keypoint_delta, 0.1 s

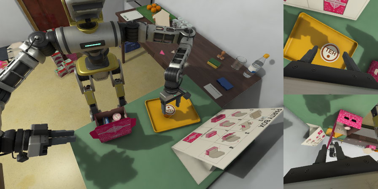R -224 524 161, 82 50 27, -52 46 72, 27. L 201 642 359, 17 94 -28, -86 0 -51, 82. Base. Camera 1570, 6 82 56, 100 -7 0

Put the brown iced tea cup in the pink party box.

R500500500 L500508500 B500500500
